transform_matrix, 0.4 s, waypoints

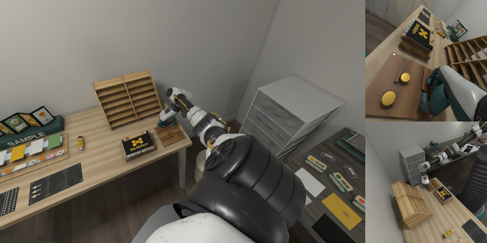R 452 -500 5, 0 0 -100, 68 74 0, 12, tips 18 28 107, 17 66 108, 6 43 74, -10 40 66, -21 39 59. Base. Head -55 48. Camera 37 -71 710, 39 -54 -74, -82 -58 0
matrix: -0.736 0.677 -0.003 0.452 0.677 0.736 -0.002 -0.500 0.001 -0.004 -1.000 0.005; gripper: 0.012; thumb: 0.018 0.028 0.107; index: 0.017 0.066 0.108; middle: 0.006 0.043 0.074; ring: -0.010 0.040 0.066; little: -0.021 0.039 0.059
base: 0.000 0.000 0.000
head: -0.956 0.836

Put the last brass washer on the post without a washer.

matrix: -0.736 0.677 -0.004 0.452 0.677 0.736 -0.003 -0.501 0.000 -0.005 -1.000 0.003; gripper: 0.006; thumb: 0.018 0.032 0.107; index: 0.018 0.061 0.108; little: -0.021 0.039 0.060
